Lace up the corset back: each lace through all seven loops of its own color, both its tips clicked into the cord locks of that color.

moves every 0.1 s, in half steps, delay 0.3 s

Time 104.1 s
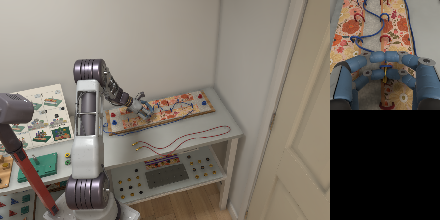C542 R462761541568571518525500403000t518493630i518505630m482509631r482491631e417645469

R490484497
R481486492
R473494491
R470500488
R471502490
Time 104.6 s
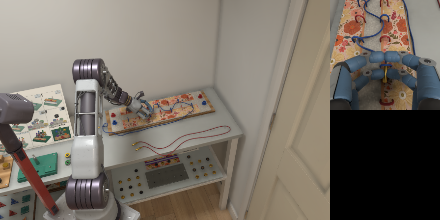C542 R460759541569571518525500403000t518493630i518506629m482510631r482491631e416644468

R484508492t500498500i500501500m500498498r500501499
R496510498t500494501i500506501m500503499r500497500
R503508500t500492501i500509501m500506499r500494500
R501504502i500508501r500493500
hold
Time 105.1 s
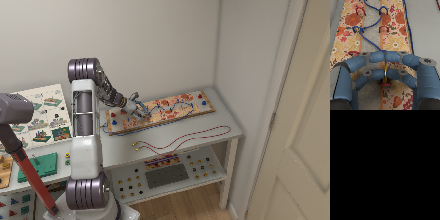C542 R454760538568571518525500403000t518491630i518507630m482509631r482491631e413642467

Rr500498500
R507494502
R517490505
R529492508
R536498510
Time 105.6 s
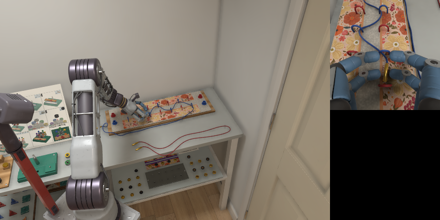C542 R454761539568571518525500403015t518484631i518515631m482515630r482484631e413643468

R525500508
R511500504
hold
hold
R501506494t500504500i500496500m500497500r500503500
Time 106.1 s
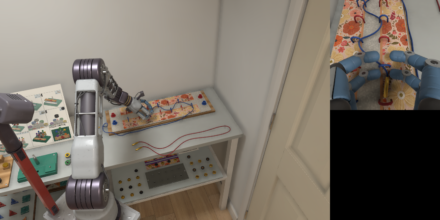C542 R461759540568571517525500403015t518484631i518516631m482515630r482484631e416643468

R503512490t500506500i500495500m500495500r500505500
R502512493i500495500r500505500
Rt500504500i500495500m500495500r500505500
Rt500503500i500495500m500495500r500505500
Rt500503500i500495500m500495500r500505500
Rt500504500i500495500m500495500r500505500
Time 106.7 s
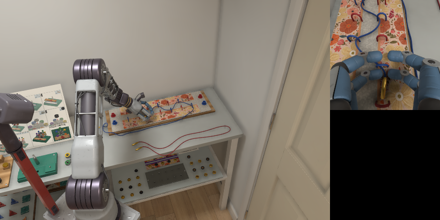C542 R461761539568571518525500403006t518489631i518511631m482512630r482488631e417644468

Rt500504500i500495500m500495500r500505500
Rt500505499i500494499m500495499r500506499
Rt500505499m500494499r500507499
Rt500506498i500494498m500498498r500502498
Rt500507495i500489493m500489493r500511493
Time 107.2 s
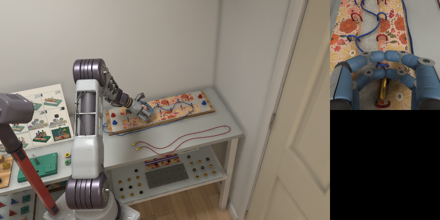C542 R461761539568571518525500403000t518493631i518506632m482507631r482493632e417644469

Rt500514488i500477482m500478483r500522482
Rt500521481i500468470m500469472r500531471
R499490498t500522480i500467467m500467468r500533467
R494480502i500467469
R489474524i500467469r500533468
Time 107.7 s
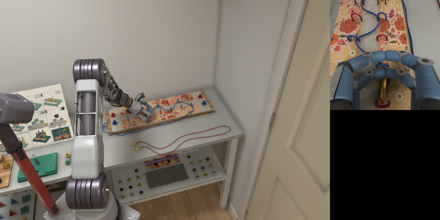C542 R461761539568571518525500403000t518496631i518506632m482506632r482494632e417644468

R483480552
R480492580
R477500596
R472504596
R465500587
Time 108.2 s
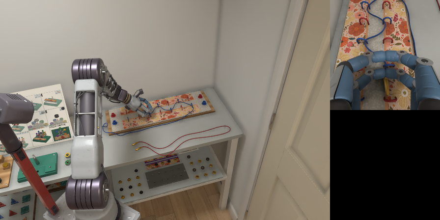C542 R459757544568571518525500403000t518496631i518505632m482506632r482494632e415644468

R458498554
R463498522
R494490502
R526484497
R534478485
